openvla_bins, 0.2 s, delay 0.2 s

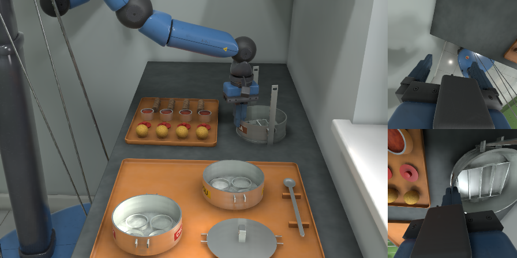R 137 -22 1432, 0 89 45, 98 -10 20, 4. L -216 -450 1812, 13 83 55, 14 53 -84, 94. Base. Camera 1494, 0 -89 -45

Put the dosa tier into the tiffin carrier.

128 128 128 128 128 128 43 128 128 128 128 128 128 255 128 128 128
